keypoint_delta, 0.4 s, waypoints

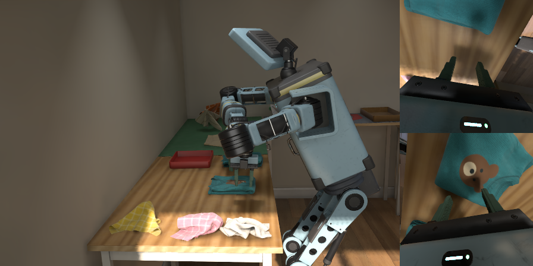R 145 570 1740, -7 100 0, -81 -6 -58, 69. L 149 570 1519, -6 100 1, 99 6 -16, 47. Base. Camera 1430, -1 22 98, 100 6 0

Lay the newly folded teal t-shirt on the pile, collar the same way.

R532503504497502472491498525 L520504536493501500493497500
